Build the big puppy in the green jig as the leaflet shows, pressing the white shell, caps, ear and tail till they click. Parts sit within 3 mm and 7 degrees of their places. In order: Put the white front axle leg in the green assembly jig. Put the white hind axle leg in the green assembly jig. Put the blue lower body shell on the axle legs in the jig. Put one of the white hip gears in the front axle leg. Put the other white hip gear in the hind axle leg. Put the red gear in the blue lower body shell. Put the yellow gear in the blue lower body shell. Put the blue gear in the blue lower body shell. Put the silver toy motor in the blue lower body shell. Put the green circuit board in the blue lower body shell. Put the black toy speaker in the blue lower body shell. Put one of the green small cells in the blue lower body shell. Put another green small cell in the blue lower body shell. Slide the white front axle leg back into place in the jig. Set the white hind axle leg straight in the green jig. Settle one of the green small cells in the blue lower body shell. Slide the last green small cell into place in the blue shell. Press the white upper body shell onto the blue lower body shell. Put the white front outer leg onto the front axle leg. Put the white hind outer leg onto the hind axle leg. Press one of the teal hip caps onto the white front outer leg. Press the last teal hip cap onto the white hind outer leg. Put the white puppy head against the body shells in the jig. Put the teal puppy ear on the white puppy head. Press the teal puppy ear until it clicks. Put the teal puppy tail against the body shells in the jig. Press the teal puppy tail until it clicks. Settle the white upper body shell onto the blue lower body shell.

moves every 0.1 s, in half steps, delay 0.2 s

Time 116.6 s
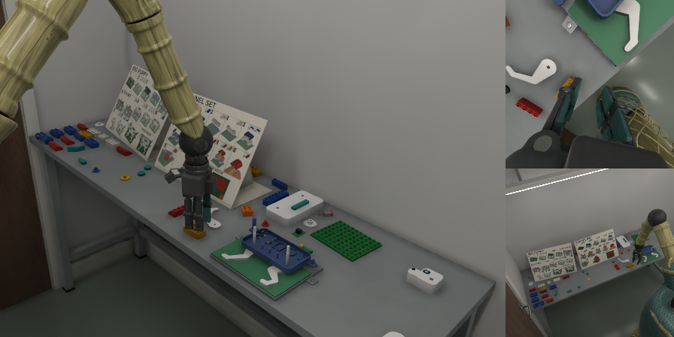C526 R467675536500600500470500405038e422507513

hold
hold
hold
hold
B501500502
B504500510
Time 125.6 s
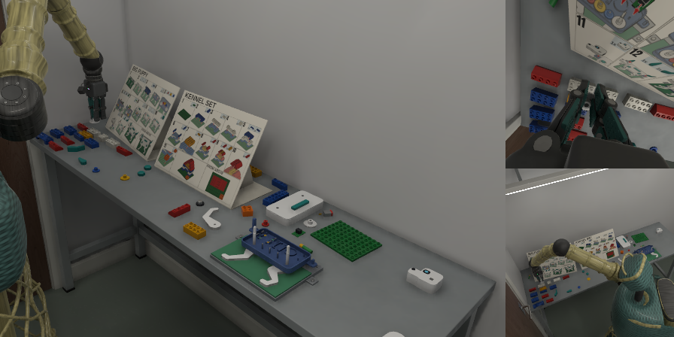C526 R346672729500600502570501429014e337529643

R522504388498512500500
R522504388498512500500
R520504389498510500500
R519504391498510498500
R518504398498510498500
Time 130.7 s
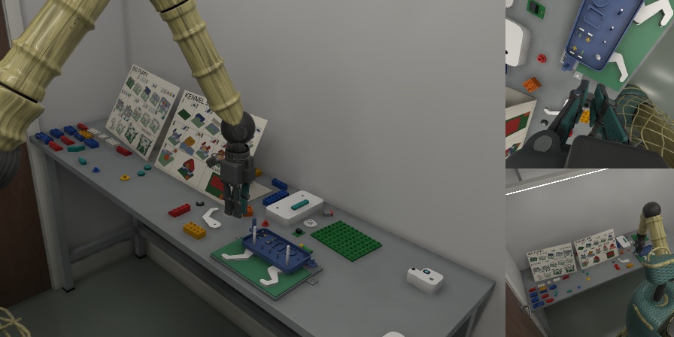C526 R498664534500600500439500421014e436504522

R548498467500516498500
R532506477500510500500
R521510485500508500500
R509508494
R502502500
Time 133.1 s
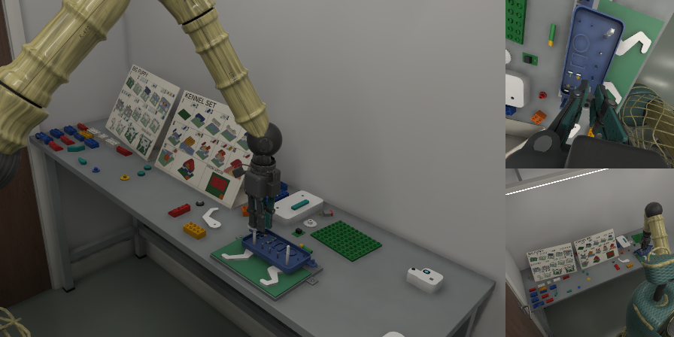C526 R511668525500600500428500430014e444510521

hold
hold
R498498500
hold
hold
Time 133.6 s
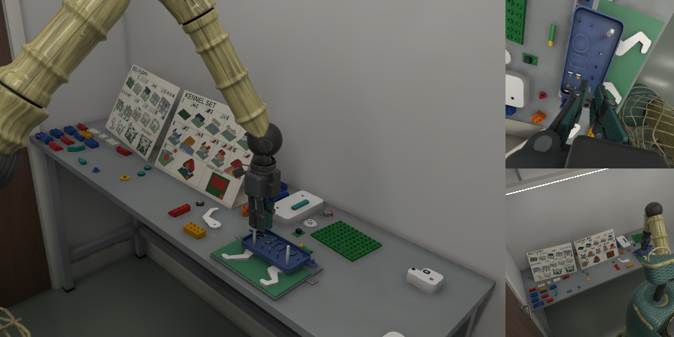C526 R511668525500600500428500430014e444509521

hold
R498496498
R498494498
R498496498
R498502498
R500506500
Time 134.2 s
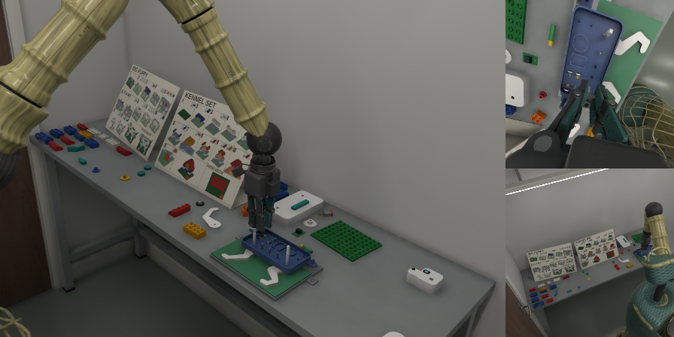C526 R510668525500600500428500430014e444509521

R500510500
R498510500
R498510500
R498510500
R500510500
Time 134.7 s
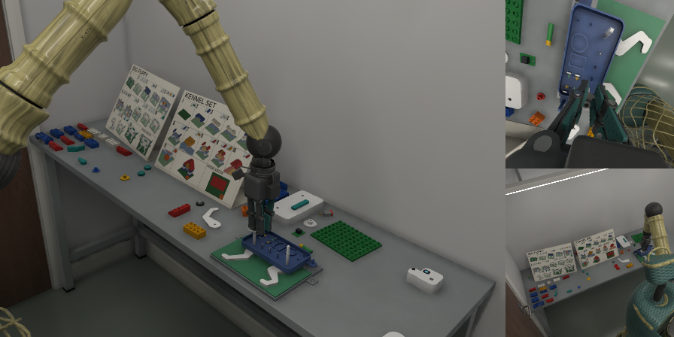C526 R510670525500600500428500430014e445510521

R500510500
R498510500
R498510500
R498510500
R498510500
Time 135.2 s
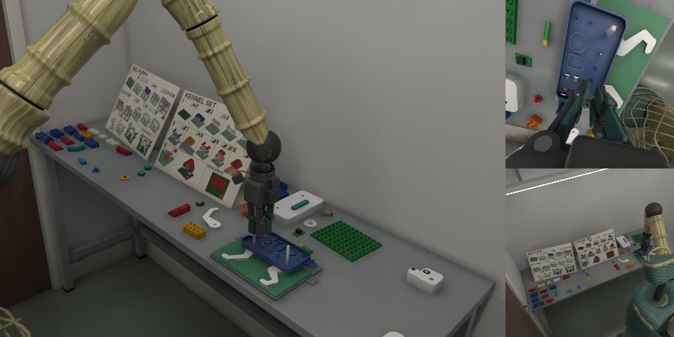C526 R510673525500600500428500430014e447512521

R500510500
R500510500
R498510500
R498510500
R498510500
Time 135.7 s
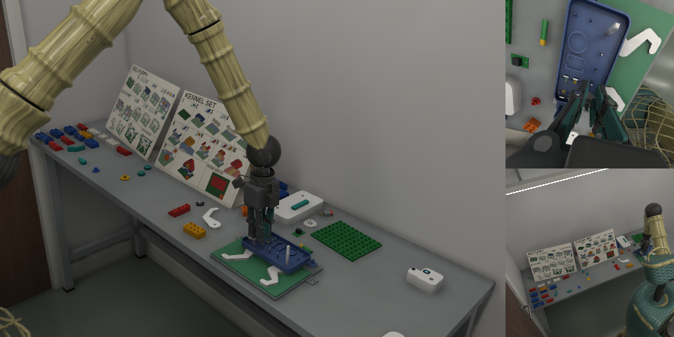C526 R510677525500600500428500430014e449514521

R500510500
R500510500
R498510500
R498510500
R498510500
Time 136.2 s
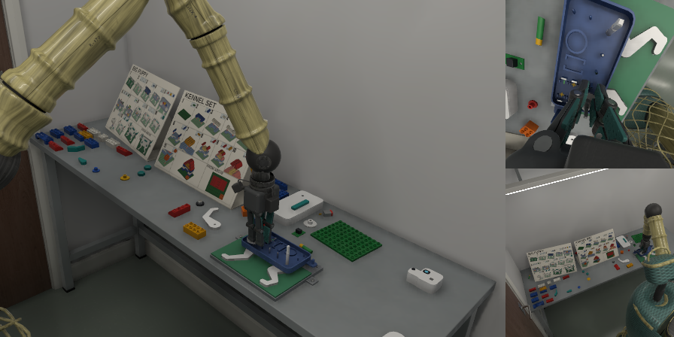C526 R511679525500600500428500430014e451516521

R498510500
R498510500
R500506500
R500502500
hold
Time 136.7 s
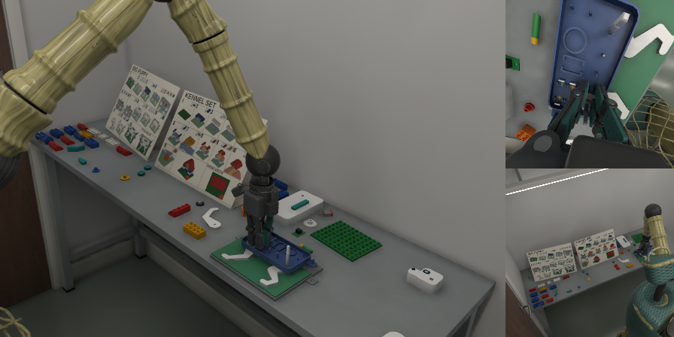C526 R510682525500600500428500430014e453518521

hold
R498502500500500500510
R498502500500500500508
hold
hold
hold
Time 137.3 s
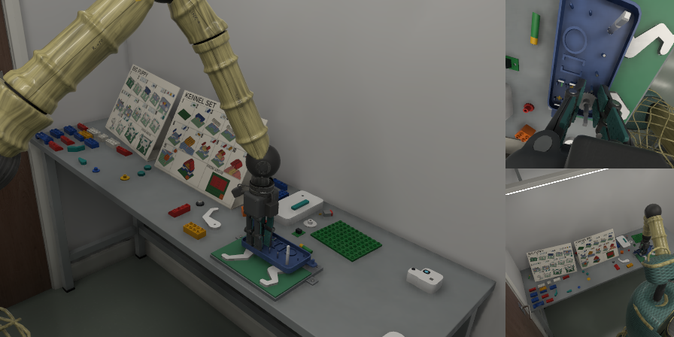C526 R510683525500600500428500430022e453518521

hold
R500470500
R500440500
R501422504500496500500
R508422510500488500513
R529446528500470500500
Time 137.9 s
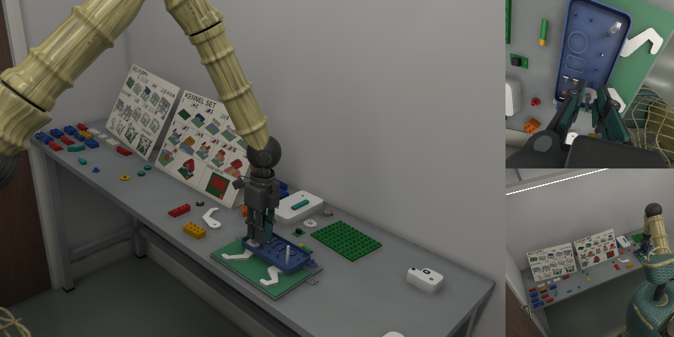C526 R511674525500600500429500430022e449514521

R547476545500454500521
R558500557498442500500
R561514562498436500507
R562520566500434500500
R563520564502436500507
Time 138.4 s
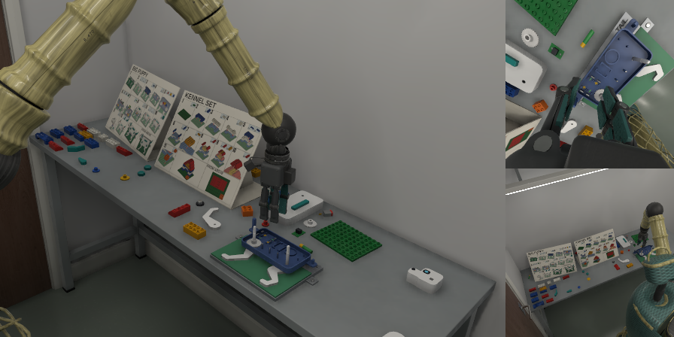C526 R521665536500600499461499408046e447511520

R563522562502436500500
R562524564502434500507
R562526564502434500500
R561524562502436500507
R556522559502442500500
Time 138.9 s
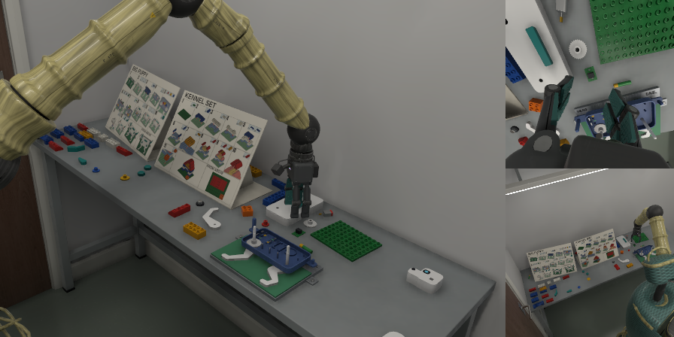C526 R539672553499600499522499402065e461525518

R549520553502448498500
R535516539502460498500
R522512524502476500500
R509504512502488500500
hold
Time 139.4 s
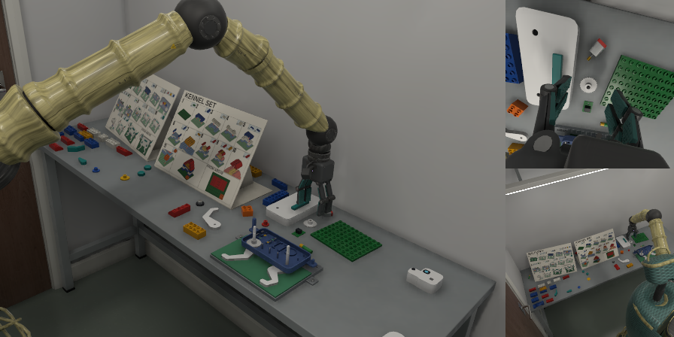C526 R552677567499600499564500423072e472541518

hold
R498498500
hold
hold
hold
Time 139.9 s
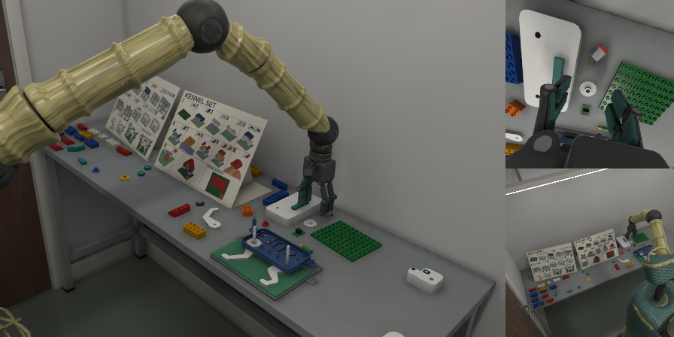C526 R553678567500600500567500425072e473543518

hold
R498506502500492500477
R499514504500482500460
R499518504500482500460
R499518504500484500468
R499524504500488500500
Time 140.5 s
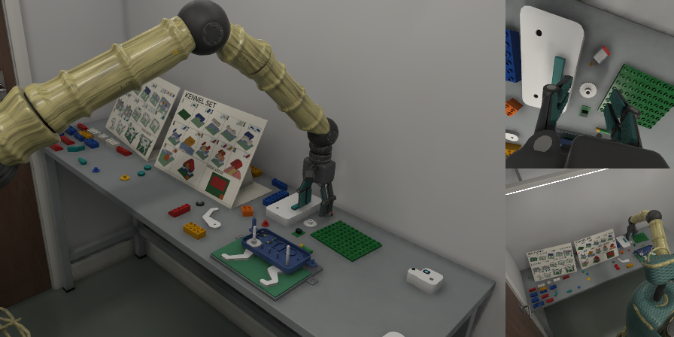C526 R553680568500600500573500431046e474546518

R498532502502490500500
R498532500
R498524500
R498512500500500498500
hold
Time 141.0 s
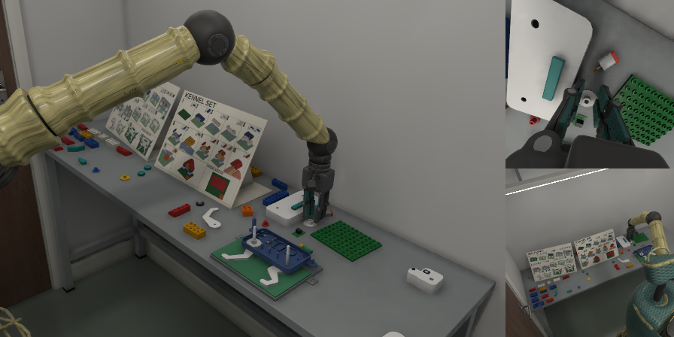C526 R553688569500600500578501438027e477551518

hold
R498498500500500500482
hold
hold
hold
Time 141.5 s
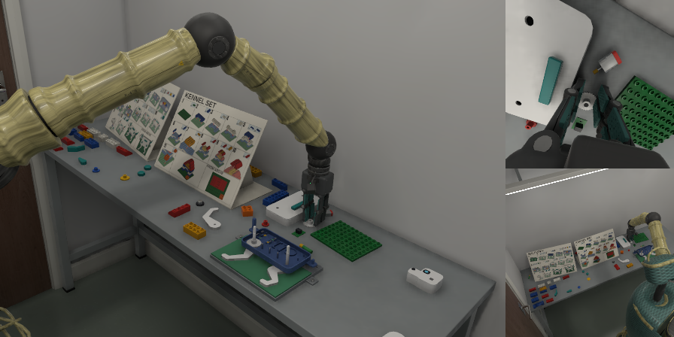C526 R553689569500600500578500438016e477551519

hold
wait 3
R500472500
R497448497500498500500
R487436476500484500500
R477440454500468500500
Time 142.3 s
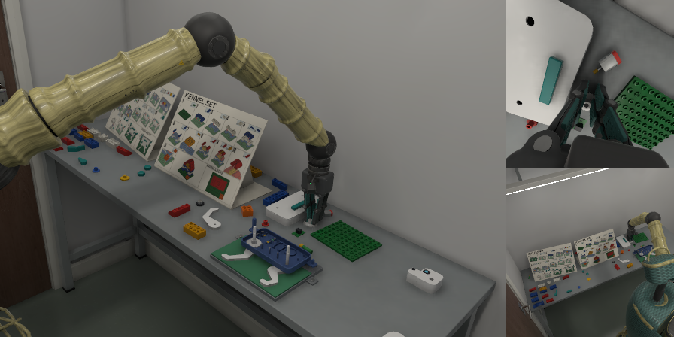C526 R553685569500600500579500438015e475547517

R468452431500454502500
R459464417498442502500
R455470410498436500500
R456472412498436500500
R455476410498438502500
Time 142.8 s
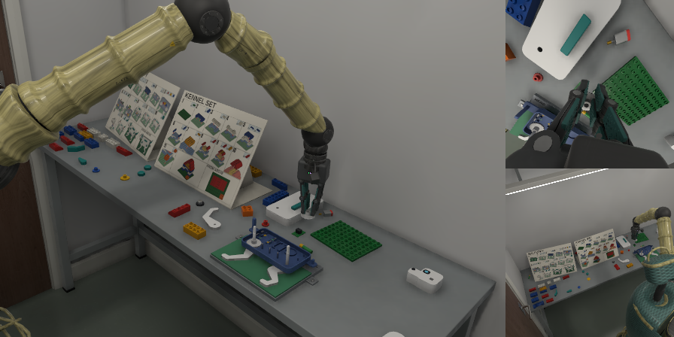C526 R546673554500600501595500468015e474534501

R458478411498436502500
R457478409498436500500
R457476409498438500500
R459478417498442500500
R463484428498448502500
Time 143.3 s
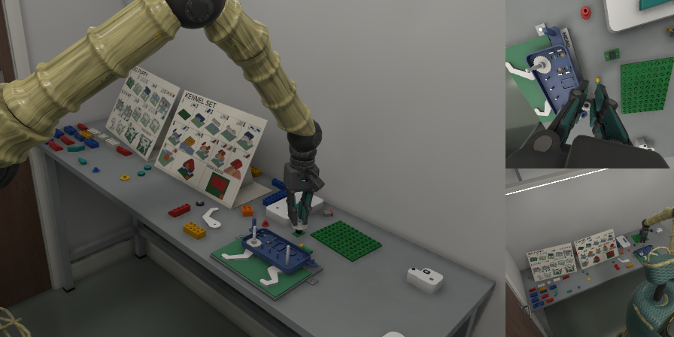C526 R535666530501600501596499527015e472522472

R473494443498458502500e487490441
R479504453498466500500e486488474
R487514470498480500500e494492501
R491518486500490500500e501498514
hold
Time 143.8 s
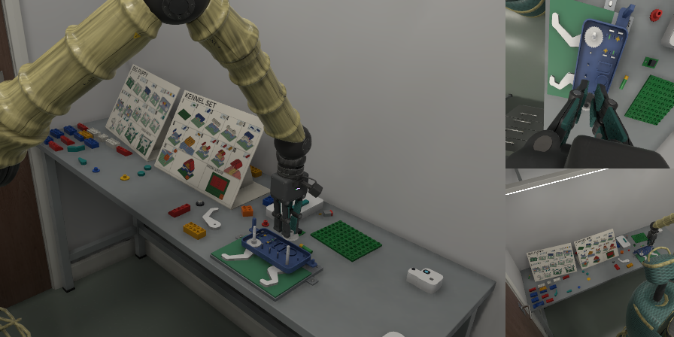C526 R526664512500600501575500567015e468518453

R500502498
hold
hold
hold
hold
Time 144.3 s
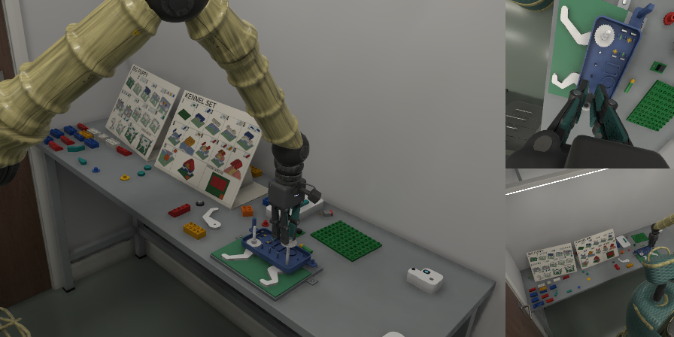C526 R525666509500600501572500570015e468517454

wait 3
R498502500
R500506500
R502510500
R500510500
R498510500
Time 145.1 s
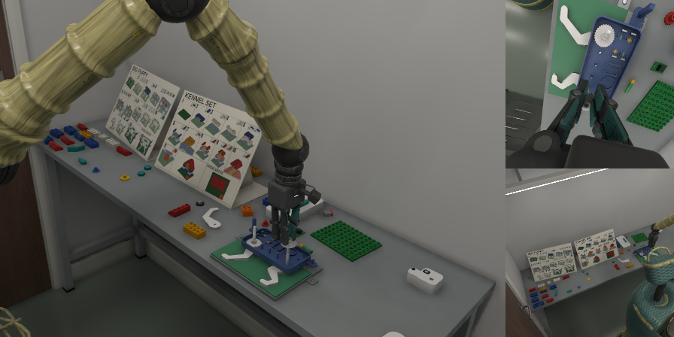C526 R526667509500600500572500570015e469518455

R498508500
R500510500
R500510500
R498510500
R498510500
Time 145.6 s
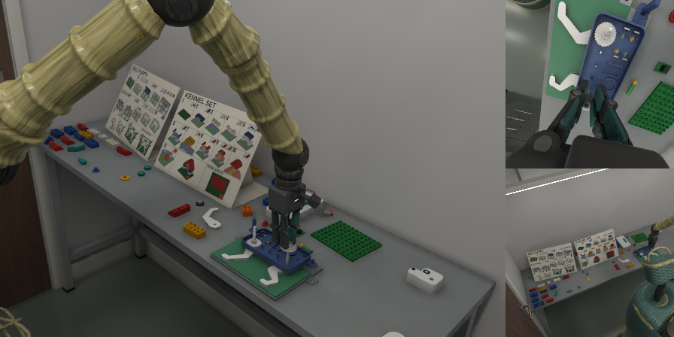C526 R526670509500600500572500570015e470519456

R498510500
R500510500
R500510500
R498510500
R500498500
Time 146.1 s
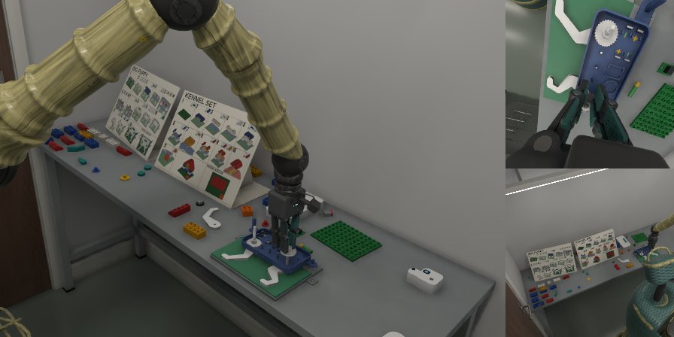C526 R526673509500600500572500570015e471521457

hold
hold
R496498501
hold
hold
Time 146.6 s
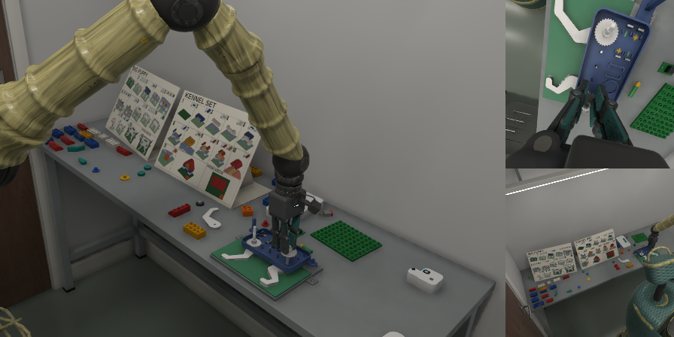C526 R526673509500600501572500570015e471521457

hold
hold
R500498500
R500496500
R498494500
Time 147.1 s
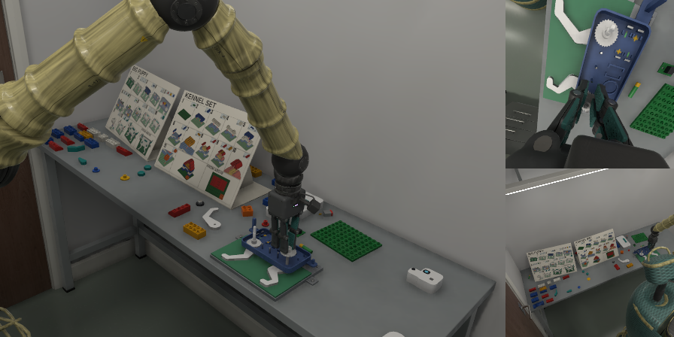C526 R526673509500600501572500570015e471521457

R497496503
R497500503
R498506502
R498510502
R498510500
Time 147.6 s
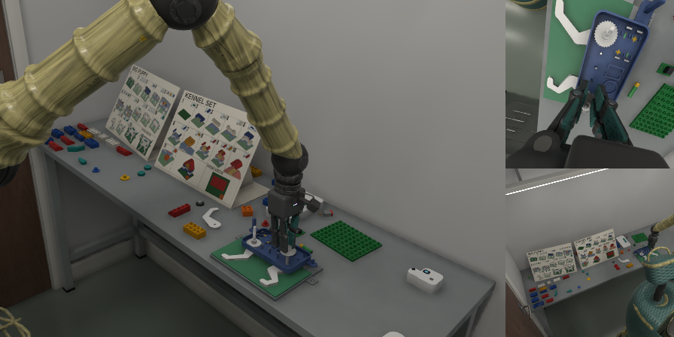C526 R525673510500600500572500570015e471521457

R500514500500500500500
R500516500
R500510502
R498508500
R498508500
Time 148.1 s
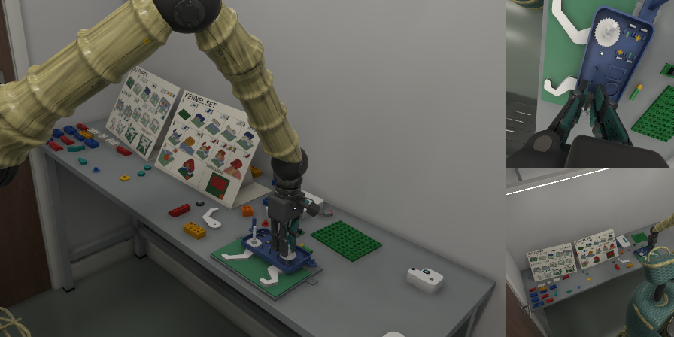C526 R525676510500600500572500570015e472522459

R498510500
R498512500
R498510502
R498508502
R500508500
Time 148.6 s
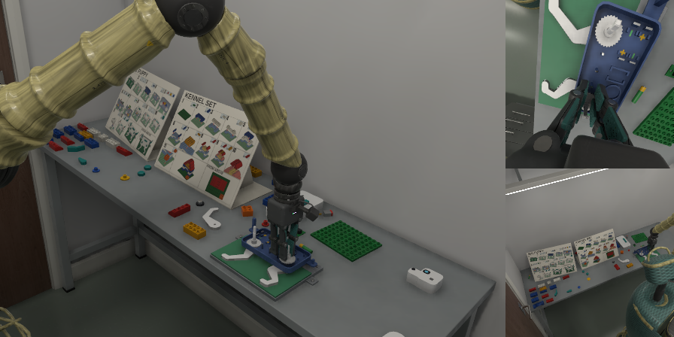C526 R525679510500600500572500570015e474524460

R500510500
R498510502
R498506502
hold
hold
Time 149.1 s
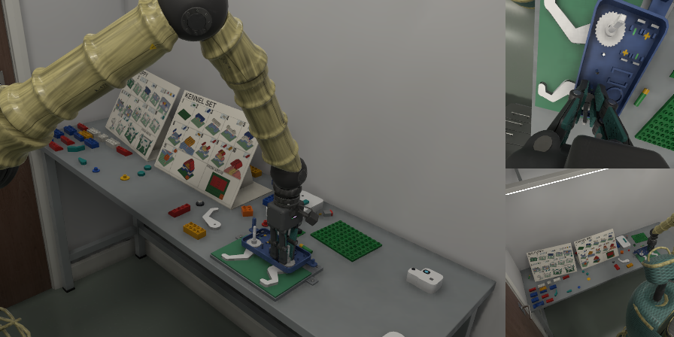C526 R525682510500600500572500569015e475526461

R500500502500498500510
R500500502500498500507
R498500500500500500500
hold
hold
